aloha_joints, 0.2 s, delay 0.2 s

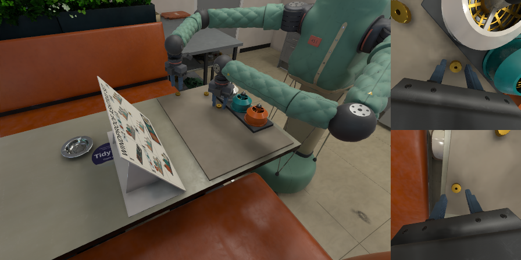R joints 80 57 -82 101 85 -91 29, 790 -362 821, 0 0 -100, -26 97 1, 44. L joints 79 16 -87 102 79 -92 113, 675 -144 777, 0 0 -100, -45 89 0, 44. Torso joints 643. Base. Camera 1242 450 1351, -43 -60 -68, -82 57 1
[1.371, 0.276, -1.515, 1.781, 1.376, -1.606, 1.967, 0.40, 1.399, 0.996, -1.424, 1.765, 1.475, -1.584, 0.500, 0.40, 0.643, 0.000, 0.000, 0.000]

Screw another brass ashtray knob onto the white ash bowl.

[1.367, 0.276, -1.516, 1.779, 1.372, -1.604, 1.974, 0.04, 1.399, 0.996, -1.424, 1.765, 1.475, -1.584, 0.500, 0.40, 0.643, 0.000, 0.000, 0.000]
